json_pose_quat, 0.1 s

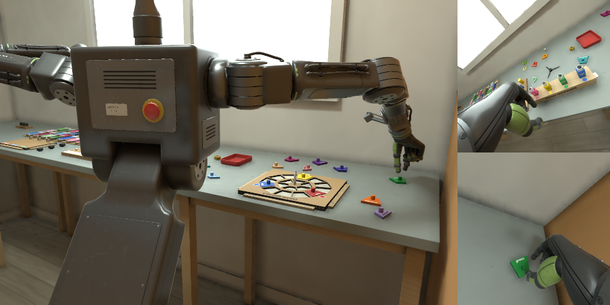R 535 -645 52, 1 0 -100, 74 -67 0, 13, tips 15 27 125, 15 67 125, 6 43 74, -10 40 66, -22 40 59. L 349 338 220, -1 0 -100, -100 1 1, 13, tips 15 -27 124, 15 -66 126, 6 -43 74, -10 -40 66, -21 -39 59. Base. Camera -689 -382 372, 94 26 -23, 27 -96 0
{"right": {"position": [0.535, -0.645, 0.052], "rotation": [0.000, 0.914, 0.406, 0.003], "gripper": 0.013, "thumb": [0.015, 0.027, 0.125], "index": [0.015, 0.067, 0.125], "middle": [0.006, 0.043, 0.074], "ring": [-0.010, 0.040, 0.066], "little": [-0.022, 0.040, 0.059]}, "left": {"position": [0.349, 0.338, 0.220], "rotation": [0.002, 0.703, -0.711, -0.002], "gripper": 0.013, "thumb": [0.015, -0.027, 0.124], "index": [0.015, -0.066, 0.126], "middle": [0.006, -0.043, 0.074], "ring": [-0.010, -0.040, 0.066], "little": [-0.021, -0.039, 0.059]}, "base": [0.000, 0.000, 0.000]}

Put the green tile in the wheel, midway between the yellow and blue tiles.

{"right": {"position": [0.535, -0.645, 0.047], "thumb": [0.014, 0.027, 0.125], "ring": [-0.010, 0.040, 0.065]}, "left": {"rotation": [0.002, 0.703, -0.711, -0.001], "index": [0.015, -0.067, 0.126]}}
